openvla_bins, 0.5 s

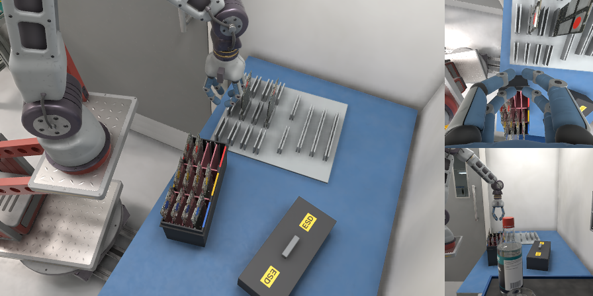R 5 -138 925, -2 54 84, 97 23 -12, 9, tips 18 -13 147, 18 13 146, -18 13 147, -18 -12 146. Base. Camera 916, 0 -54 -84

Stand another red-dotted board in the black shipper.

170 73 171 128 140 143 19 128 128 128 128 128 128 128 128 128 128 128 128 128 128 128
